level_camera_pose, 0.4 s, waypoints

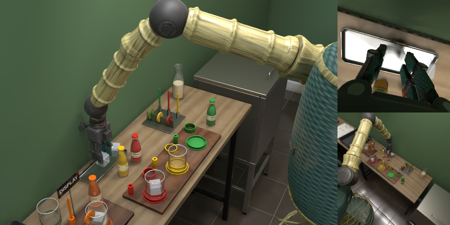R -266 1055 1233, 0 100 0, 51 0 86, 41. Base. Camera 1946, 0 57 82, 100 0 0
R434764558500600500551500586041 B500500500

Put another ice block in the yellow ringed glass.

R434750558499600500551500586031
